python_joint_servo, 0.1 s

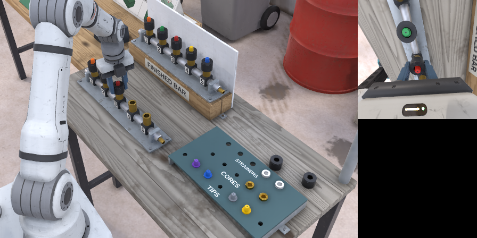R joints -43 32 102 0 46 139, 450 370 101, 0 0 -100, 100 -10 0, 37. Torso joints 517. Base. Camera -29 -668 1048, 41 59 -70, 82 -58 -1
arm.servo_j([-0.759, 0.564, 1.778, -0.001, 0.799, 2.426])
arm.gripper.move(0.037)
torso.move(0.517)
base.move(0.000, 0.000, 0.000)

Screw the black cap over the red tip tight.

arm.servo_j([-0.759, 0.565, 1.777, 0.000, 0.799, 2.858])
arm.gripper.move(0.000)
